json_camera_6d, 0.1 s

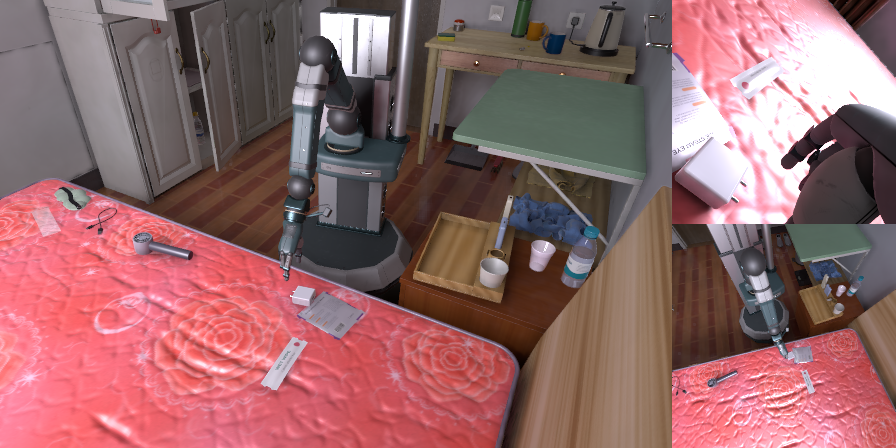R -126 127 1312, 0 82 57, -35 53 -77, 46, tips 15 5 125, 15 88 125, 6 43 74. Base. Camera 906, 1 -82 -57
{"arm": {"position": [-0.126, 0.127, 1.312], "rotation": [0.937, 0.202, -0.286, -0.350, 0.534, -0.770], "gripper": 0.046, "thumb": [0.015, 0.005, 0.125], "index": [0.015, 0.088, 0.125], "middle": [0.006, 0.043, 0.074]}, "base": [0.000, 0.000, 0.000]}

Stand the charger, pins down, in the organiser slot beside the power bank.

{"arm": {"position": [-0.122, 0.132, 1.311], "rotation": [0.939, 0.196, -0.284, -0.345, 0.533, -0.773], "gripper": 0.046, "thumb": [0.015, 0.005, 0.125], "index": [0.015, 0.089, 0.125], "middle": [0.006, 0.043, 0.074]}, "base": [0.000, 0.000, 0.000]}
